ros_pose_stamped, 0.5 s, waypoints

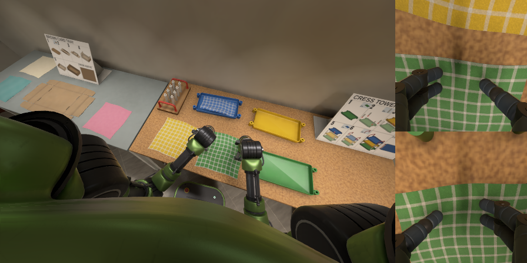R 388 -162 37, -1 0 -100, -100 8 1, 49, tips 0 -33 145, 12 32 147, -12 32 146. L 405 31 37, -1 0 -100, 100 -9 -1, 49, tips 0 33 146, 12 -32 147, -12 -33 147. Base. Camera 94 14 775, 45 10 -89, 22 -97 0
right_pose: {position: {x: 0.3880, y: -0.1621, z: 0.0370}, orientation: {x: 0.679, y: -0.734, z: -0.004, w: 0.005}}
right_gripper: {position: 0.0486}
right_thumb: {thumb_x: 0.0000, thumb_y: -0.0334, thumb_z: 0.1454}
right_index: {index_x: 0.0115, index_y: 0.0321, index_z: 0.1468}
right_middle: {middle_x: -0.0115, middle_y: 0.0324, middle_z: 0.1465}
left_pose: {position: {x: 0.4045, y: 0.0314, z: 0.0367}, orientation: {x: -0.737, y: -0.676, z: 0.003, w: 0.004}}
left_gripper: {position: 0.0488}
left_thumb: {thumb_x: 0.0000, thumb_y: 0.0334, thumb_z: 0.1458}
left_index: {index_x: 0.0115, index_y: -0.0325, index_z: 0.1468}
left_middle: {middle_x: -0.0115, middle_y: -0.0325, middle_z: 0.1467}
base: {forward: 0.0000, left: 0.0000, turn_left: 0.000}

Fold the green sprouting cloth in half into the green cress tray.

right_pose: {position: {x: 0.3869, y: -0.1625, z: 0.0171}, orientation: {x: 0.676, y: -0.737, z: -0.004, w: 0.006}}
right_gripper: {position: 0.0489}
right_thumb: {thumb_x: 0.0000, thumb_y: -0.0337, thumb_z: 0.1454}
right_index: {index_x: 0.0115, index_y: 0.0322, index_z: 0.1464}
right_middle: {middle_x: -0.0115, middle_y: 0.0325, middle_z: 0.1464}
left_pose: {position: {x: 0.4035, y: 0.0312, z: 0.0167}, orientation: {x: -0.736, y: -0.676, z: 0.003, w: 0.004}}
left_gripper: {position: 0.0489}
left_index: {index_x: 0.0115, index_y: -0.0326, index_z: 0.1467}
left_middle: {middle_x: -0.0115, middle_y: -0.0327, middle_z: 0.1467}
base: {forward: 0.0000, left: -0.0003, turn_left: 0.000}
